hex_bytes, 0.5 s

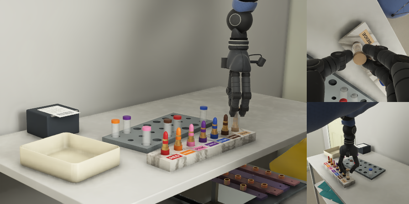R 256 375 1490, 0 100 -10, 10 -10 -99, 16, tips 0 -21 177, 15 18 178, -15 19 178. Camera 472, 1 24 97, 100 -2 0

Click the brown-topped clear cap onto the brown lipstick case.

80080A851800800800D058007C180180085880080083E800
